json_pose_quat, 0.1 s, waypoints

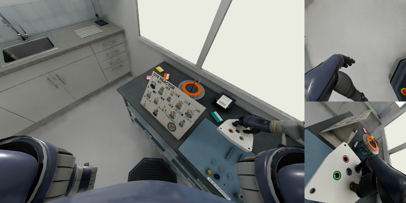R 326 -482 985, 6 -7 -100, 72 69 0, 14, tips 14 30 123, 15 75 125, 6 43 66, -14 52 114, -21 40 53. L 29 466 574, -38 -44 -81, -38 -73 57, 96, tips 15 12 123, 21 -106 124, 4 -106 125, -13 -107 122, -28 -104 102. Base. Camera 104 1 1550, 57 2 -82, 4 -100 0
{"right": {"position": [0.326, -0.482, 0.985], "rotation": [0.044, 0.390, 0.920, -0.020], "gripper": 0.014, "thumb": [0.014, 0.030, 0.123], "index": [0.015, 0.075, 0.125], "middle": [0.006, 0.043, 0.066], "ring": [-0.014, 0.052, 0.114], "little": [-0.021, 0.040, 0.053]}, "left": {"position": [0.029, 0.466, 0.574], "rotation": [0.276, 0.919, -0.247, -0.134], "gripper": 0.096, "thumb": [0.015, 0.012, 0.123], "index": [0.021, -0.106, 0.124], "middle": [0.004, -0.106, 0.125], "ring": [-0.013, -0.107, 0.122], "little": [-0.028, -0.104, 0.102]}, "base": [0.000, 0.000, 0.000]}

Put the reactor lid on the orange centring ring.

{"right": {"position": [0.372, -0.458, 1.003], "rotation": [0.049, 0.390, 0.919, -0.017], "gripper": 0.001, "thumb": [0.021, 0.072, 0.100], "index": [0.025, 0.020, 0.096], "ring": [-0.016, 0.064, 0.121]}, "left": {"position": [0.029, 0.467, 0.574], "rotation": [0.279, 0.919, -0.245, -0.135]}}
